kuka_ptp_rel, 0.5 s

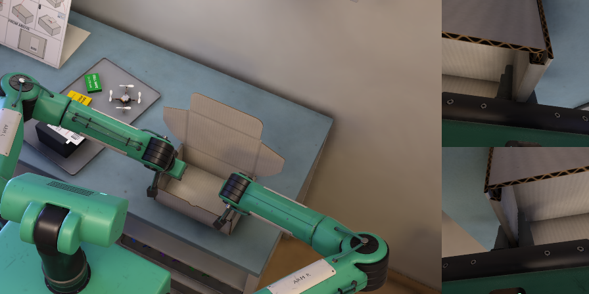R joints 89 37 -112 110 -126 65 -95, 595 -143 863, 41 1 -91, -2 100 0, 9. L joints 82 29 -105 106 54 -71 87, 593 87 846, 38 0 -92, -1 100 0, 9. Torso joints 644. Base. Camera -258 -373 2356, 54 20 -82, 45 -89 8

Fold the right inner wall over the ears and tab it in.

R: PTP_REL {A1 -1.50, A2 -0.67, A3 -0.32, A4 -1.55, A5 -1.04, A6 -0.80, A7 0.23}
R: GRIP(6.2)
L: PTP_REL {A1 0.16, A2 -0.05, A3 0.16, A4 -0.20, A5 0.41, A6 -0.04, A7 -0.33}
L: GRIP(6.5)
SET_torso({t1 -0.8})
